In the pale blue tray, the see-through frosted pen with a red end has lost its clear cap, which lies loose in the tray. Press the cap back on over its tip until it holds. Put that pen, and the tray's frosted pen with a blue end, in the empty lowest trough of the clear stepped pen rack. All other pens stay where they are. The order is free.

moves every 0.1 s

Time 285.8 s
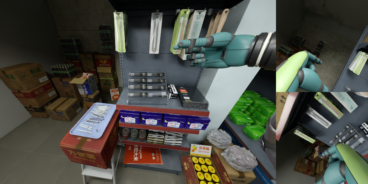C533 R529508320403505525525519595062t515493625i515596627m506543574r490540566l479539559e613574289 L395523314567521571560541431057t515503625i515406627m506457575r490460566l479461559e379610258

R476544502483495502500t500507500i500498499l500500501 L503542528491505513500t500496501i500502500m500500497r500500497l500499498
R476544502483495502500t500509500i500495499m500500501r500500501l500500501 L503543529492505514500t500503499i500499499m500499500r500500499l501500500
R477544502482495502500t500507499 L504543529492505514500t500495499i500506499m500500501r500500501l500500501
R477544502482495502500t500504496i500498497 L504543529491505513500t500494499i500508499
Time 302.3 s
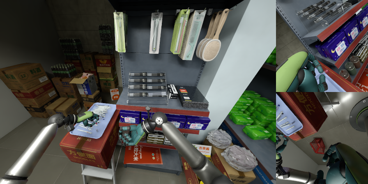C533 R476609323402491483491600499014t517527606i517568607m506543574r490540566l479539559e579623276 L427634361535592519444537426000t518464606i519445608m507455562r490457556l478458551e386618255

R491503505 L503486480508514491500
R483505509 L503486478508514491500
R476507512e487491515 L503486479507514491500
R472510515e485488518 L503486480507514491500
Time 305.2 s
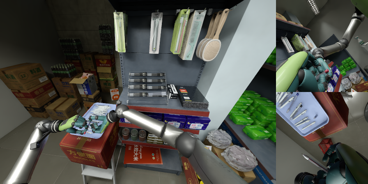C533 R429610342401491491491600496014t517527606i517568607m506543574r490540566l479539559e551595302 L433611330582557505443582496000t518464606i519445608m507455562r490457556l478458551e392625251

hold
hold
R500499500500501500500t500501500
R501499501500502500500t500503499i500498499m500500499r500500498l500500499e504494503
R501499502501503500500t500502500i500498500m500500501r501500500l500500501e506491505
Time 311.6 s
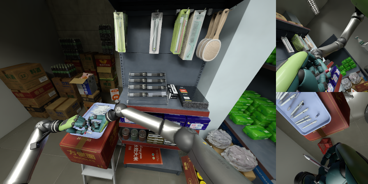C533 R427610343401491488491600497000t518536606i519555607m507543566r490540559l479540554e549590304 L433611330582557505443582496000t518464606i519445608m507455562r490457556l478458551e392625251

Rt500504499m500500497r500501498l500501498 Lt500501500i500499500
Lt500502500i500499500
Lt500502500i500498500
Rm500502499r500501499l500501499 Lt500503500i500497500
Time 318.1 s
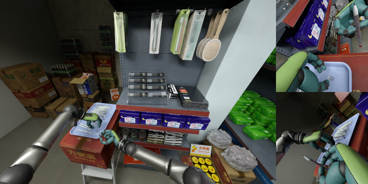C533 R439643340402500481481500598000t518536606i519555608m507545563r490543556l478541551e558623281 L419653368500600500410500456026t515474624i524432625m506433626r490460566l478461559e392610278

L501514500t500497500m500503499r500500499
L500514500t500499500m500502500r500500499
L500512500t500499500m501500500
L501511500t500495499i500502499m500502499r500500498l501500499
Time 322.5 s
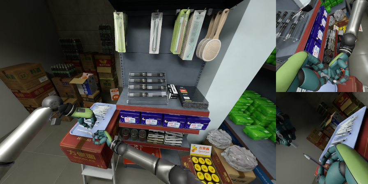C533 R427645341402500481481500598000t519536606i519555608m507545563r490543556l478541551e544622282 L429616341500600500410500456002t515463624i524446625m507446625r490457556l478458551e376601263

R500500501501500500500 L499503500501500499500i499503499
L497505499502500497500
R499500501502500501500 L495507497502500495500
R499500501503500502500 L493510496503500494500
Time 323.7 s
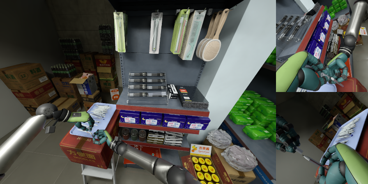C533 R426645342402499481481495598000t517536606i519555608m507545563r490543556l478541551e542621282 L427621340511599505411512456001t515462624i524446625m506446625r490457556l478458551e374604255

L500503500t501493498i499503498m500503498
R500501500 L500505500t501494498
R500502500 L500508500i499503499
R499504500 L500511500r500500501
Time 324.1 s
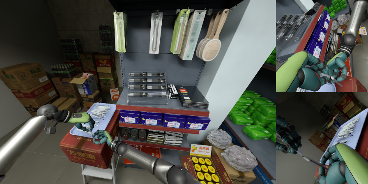C533 R427646342402499481481495598000t517536606i519555608m507545563r490543556l478541551e541621281 L427623340511599505411512456002t515463624i523446625m506446625r490457556l478458551e374605254

R499505500 L500514500
R500506499 L500517500
R501509500 L500517500
R500507500 L500514500m500503499
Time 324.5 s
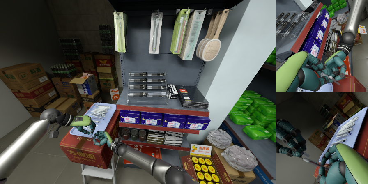C533 R426649342402499481481495598000t517536606i519555608m507545563r490543556l478541551e540621281 L427630340511599505411512456002t515463624i523446625m506446625r490457557l478458551e375607253

R500505500 L500511500l501500501
R500503500 L500508500
L500506500
hold
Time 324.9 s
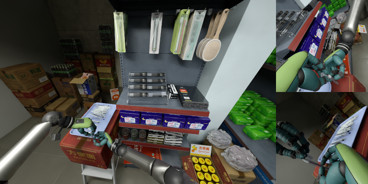C533 R426650342402499481481495598000t517536606i519555608m507545563r490543556l478541551e538621281 L427634340511599505411512456002t515462624i523446625m506446625r490457558l479458552e376608252

hold
Rt502504499 L501500500
hold
hold
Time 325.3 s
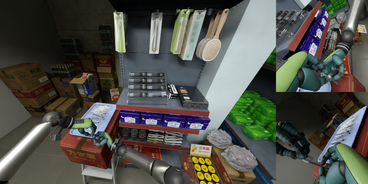C533 R426650342402499481481495598000t517536606i519555608m507545563r490543556l478541551e538621281 L427634340511599506411512456002t515462624i523446625m506446625r490457558l479458552e376608252

L500498500
L500495500
L500491500
L500488499
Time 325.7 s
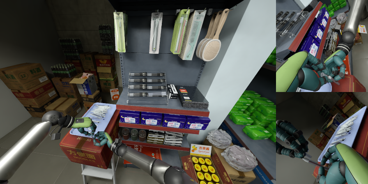C533 R426650342402499481481495598000t517536606i519555608m507545563r490543556l478541551e538621281 L427632340511599506411512456002t515462624i523446625m506446625r490457558l479458552e376608252

L499487499
L499488500
L500489501
L500491501
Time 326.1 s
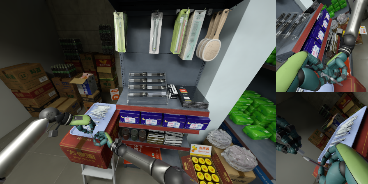C533 R426650342402499481481495598000t518536606i519555608m507545563r490543556l478541551e539621281 L427627340510599506411512456002t515462624i523446625m506446625r490457558l479458552e375606254

L500495500
hold
hold
hold
L500500498
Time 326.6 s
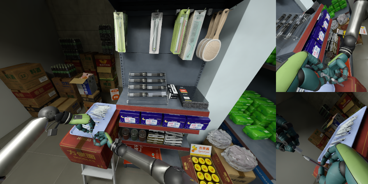C533 R426650342402499481481495598000t518536606i519555608m507545563r490543556l478541551e538621281 L427625340511599505411512456002t515462624i523446625m506446625r490457558l479458552e375605254

L500501496
L500502497
L500503499
L500504500
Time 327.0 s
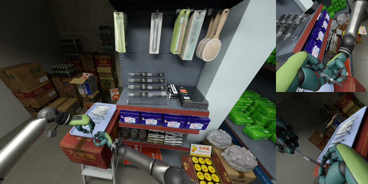C533 R426650342402499481481495598000t518536606i519555608m507545563r490543556l478541551e539621281 L427626339511599506411512456002t515462624i523446625m506446625r490457558l479458552e374605253

L499506500
L500507500
L500506500
L500504500
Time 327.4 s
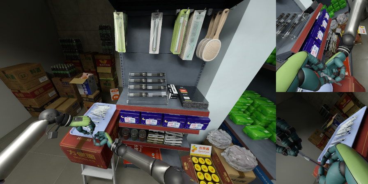C533 R426650342402499481481495598000t518536606i519555608m507545563r490543556l478541551e539621281 L427629339511599505411512456002t515462624i523446625m506446625r490457558l479458552e375606252

hold
hold
hold
L500502501
L500504502
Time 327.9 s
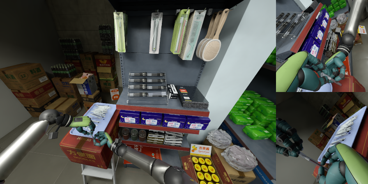C533 R426650342402499481481495598000t518536606i519555608m507545563r490543556l478541551e538621281 L427629339511599505411512456002t515462624i523446625m506446625r490457558l479458552e375607252

L500506502
L500506502
L500507502
L500507501
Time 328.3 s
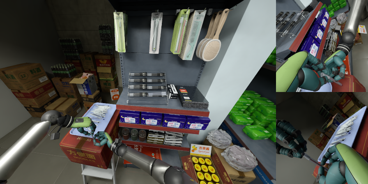C533 R426650342402499481481495598000t518536606i519555608m507545563r490543556l478541551e539621281 L427632340511599505411512456002t515462624i523446625m506446625r490457558l479458552e376608252

L500506500
L500505500
hold
Li499504498
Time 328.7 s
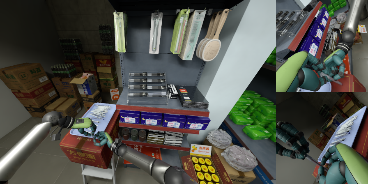C533 R426650342402499481481495598000t518536606i519555608m507545563r490543556l478541551e538621281 L427634340511599506411512456002t515462624i523446625m506446625r490457558l479458552e376608252

Lt501493498i499505498m500504499r500500499l500500499
Lt501492498
Lt501490497i499505498m500505498
L500503500t501488496i499506497m499506497r500500499
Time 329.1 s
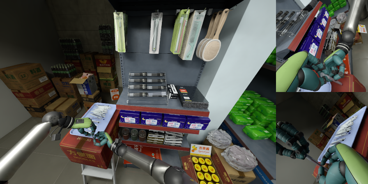C533 R426650342402499481481495598000t518536606i519555608m507545563r490543556l478541551e538621281 L427634340511599506411512456001t515462624i523446625m506446625r490457557l478458551e376608252

L501504500t501488496
L501505499t501487496
L500506499i498506498m500505498
L500508500
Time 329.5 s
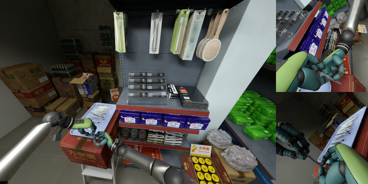C533 R426650342402499481481495598000t518536606i519555608m507545563r490543556l478541551e538621281 L427634340511599506411512456000t514461624i524447624m506447625r490457556l478458551e376608252

L500509500
L500509499
L500509499
L501510499
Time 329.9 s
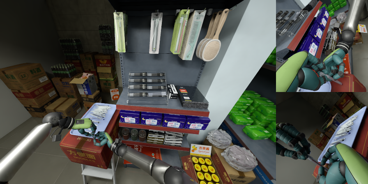C532 R426651342402499481481495598000t518536606i519555608m507545563r490543556l478541551e538621281 L427635341511599506411512456000t514461624i523446625m506447625r490457556l478458551e376609252

hold
hold
L500509499
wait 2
L500506499t502490497
L500503499
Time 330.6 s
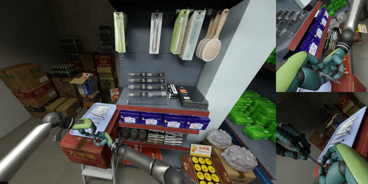C532 R426650342402498481481495598000t518536606i519555608m507545563r490543556l478541551e538621281 L427635340511599506411512456000t514461624i523446625m506447625r490457556l478458551e376609252

L500501499t502491497i499506498m500504499
L501499500t502491497m500503499
Rt502504497 L501498500
L500498500t501492497i498505498
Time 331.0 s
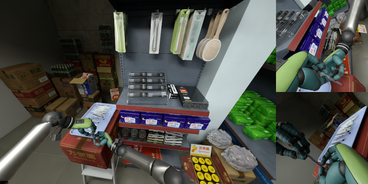C533 R426650342402498481481495598000t518536606i519555608m507545563r490543556l478541551e538621281 L427634340510599506411512456000t515461624i524446625m506446625r490457556l478458551e376608252

hold
L500499500t501494498m500503499
Lt501495499i499504499m500502499
hold
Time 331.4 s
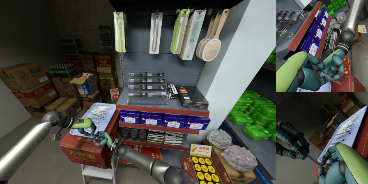C533 R426650342402498481481495598000t519536606i519555607m507545563r490543556l478541551e538621281 L427634340511599505411512456001t515462624i523446625m506446625r490457556l478458551e376608252

Ll500500501
L500499500r500500501
L500498500
L500498500
L500498500
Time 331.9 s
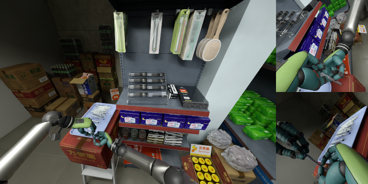C533 R426650342402499481481495598000t519536606i519555607m507545563r490543556l478541551e539621281 L427633340510599505411512456001t515462624i523446625m506446625r490457557l478458552e376608252

hold
Lt501493498
Lt501492498i499505498m500503499r500500499
Lt501491497l500500499
Lt501494498i499504498m500503499
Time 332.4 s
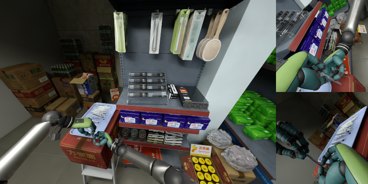C533 R426650342402499481481495598000t519536606i519555607m507545563r490543556l478541551e539621281 L427633340510599505411512456001t515462624i524446625m506446626r490457557l478458551e376608252

Lt500498499i500501499m500501499l501500500
Rt499504498 Lt500501500i500499500m500500499r500500501l500500501
Lt500502500i500499500m500499500
Lt500502500i499498500m500498500
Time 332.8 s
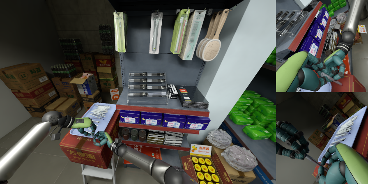C533 R426650342402499481481495598000t519536606i519555607m507545563r490543556l478541551e539621281 L427633340511599505411512456004t515464624i524444625m506445626r490457557l478459552e376608252

Lt500502500i499498500m500497500
Lt500505500i500494500m500493500r500501501l501501501
Lt500507500i500491500m500491500r500500502l501501503
Li500493500r500503504l500500503
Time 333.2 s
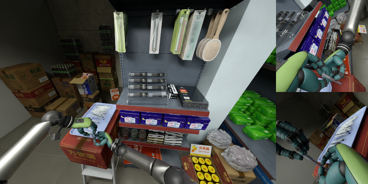C533 R426650342402499481481495598000t518536606i519555607m507545563r490543556l478541551e539621281 L427633340511599506411512456018t515470624i523436625m506437626r490458559l478460554e376608252

Li500497500r500503504l500500503
Lr500502504l500500503
Ll500500502
L500499500r500500502
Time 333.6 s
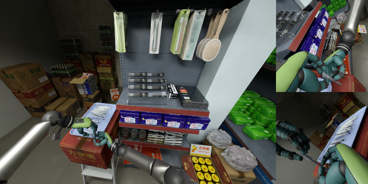C533 R426650342402499481481495598000t518536606i519555607m507545563r490543556l478541551e538621281 L427633340511599505411512456022t515472624i523435625m506435626r490461564l478459557e376608252

L500494500r500499502l501502502
L500488500t500501500i500499500m500499500r500499502
R501499500 L500481501l501501501
R504497500 L499477505500498500500t501500500i501500500m500500499l500500501
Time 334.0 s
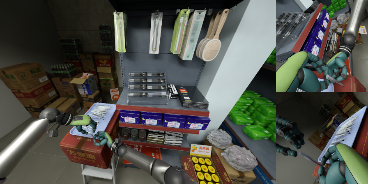C533 R427650342402499481481495598000t518536606i519555607m507545563r490543556l478541551e539621281 L427626341510599506411512456023t515472624i524434625m506434626r490460566l479461559e375606253

R513491500 L498485514499493501500t500499500i500501500m500501500
R522484500 L497498523499488501500t500498500i500502500m500502500
R530479500 L496509529498484501500t500495499m500502500l500500499
R534476501500501499500 L495514533498482501500t500498500i500502500m500502500l501500500
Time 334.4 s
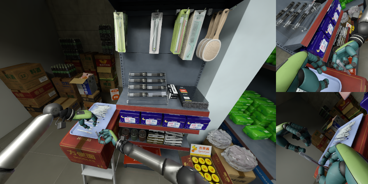C533 R437642342402499481481495598000t518536606i519555607m507545563r490543556l478541551e552623281 L425626351508600505421509439018t515469624i524436625m506436625r490460566l479461559e377606259

R538474505501503495500 L495515535499481502500t500497500
R540472509502505492500 L495516535499481502500t501494499i499503499m500503499r500500497l500500498
R542472512503507489500 L495516535498482502500t500499500i500501500m500501500r499500500l499500500
R544472514503508487500 L495516535498482502500t500497499i500502500m500503499r500500499l500500499
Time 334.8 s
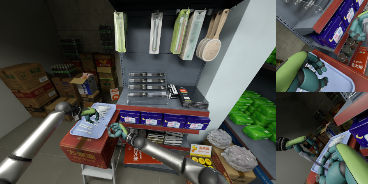C533 R455631346401514490489494599000t518536606i519555607m507545563r490543556l478541551e573622280 L423633367505600503441505419013t516466624i523438625m506438625r490460565l478461559e383608268

R544472515503508487500 L495515534499482502500t499501501i500500501m500501501r500500502l500500501
R544471515504508487500 L495515534499481502500t499500500i500500499m500501500r500500501
R543472514504508487500 L495515534499482502500t500495499i500502499m500502499r500500499l500500499
R543471514503508486500 L495516534499482502500t500499500i500502500m500501500r500500501l501500500
